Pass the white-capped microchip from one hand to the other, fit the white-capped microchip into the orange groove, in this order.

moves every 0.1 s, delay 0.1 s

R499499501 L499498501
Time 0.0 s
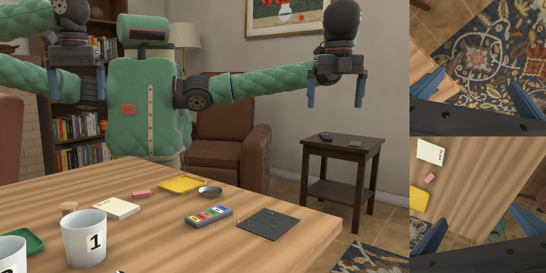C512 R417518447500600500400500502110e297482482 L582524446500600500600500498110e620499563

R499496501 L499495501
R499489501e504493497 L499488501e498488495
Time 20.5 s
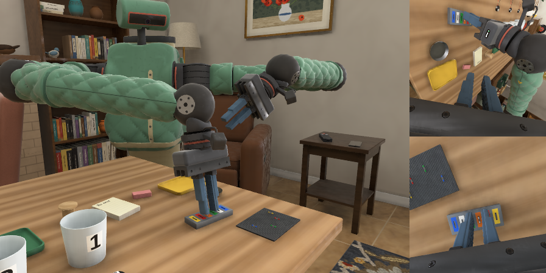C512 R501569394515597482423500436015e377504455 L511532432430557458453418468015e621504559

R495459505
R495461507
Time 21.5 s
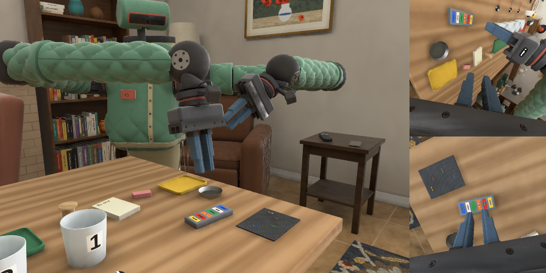C512 R499550396515597482423500436015e373494456 L511532432430557458453418468015e621504559

hold
hold
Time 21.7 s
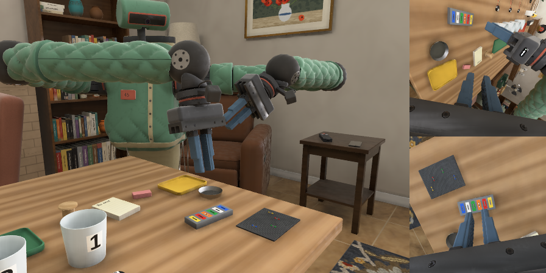C512 R499550396515597482423500436015e373494456 L511532432430557458453418468015e621504559

hold
hold
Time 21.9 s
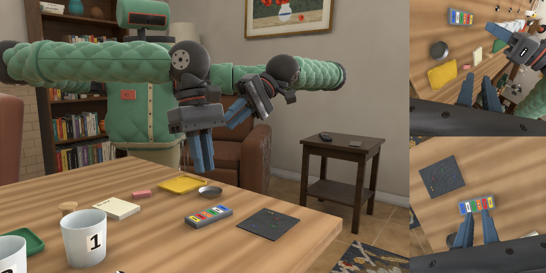C512 R499550396515597482423500436015e373494456 L511532432430557458453418468015e621504559

done
